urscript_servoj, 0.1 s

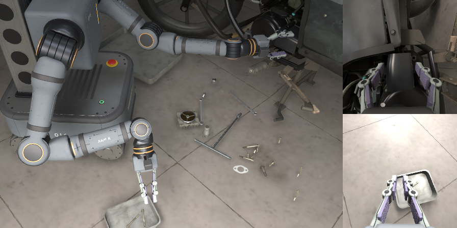R joints -23 37 125 -7 -97 -90, 351 -439 143, 17 -62 -77, -97 -26 0, 15. L joints 49 -16 46 -81 -33 -20, 836 139 359, 94 33 -10, -9 -3 -100, 79. Torso joints 22. Camera 441 -1080 1190, -3 70 -72, 100 5 1
servoj([-0.4069, 0.6372, 2.1812, -0.1163, -1.7001, -1.5677]) # right
rq_move(219) # right
servoj([0.8500, -0.2849, 0.8061, -1.4159, -0.5701, -0.3464]) # left
rq_move(65) # left
set_torso([0.022])

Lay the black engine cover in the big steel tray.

servoj([0.8923, -0.2741, 0.7313, -1.4670, -0.5749, -0.2695]) # left
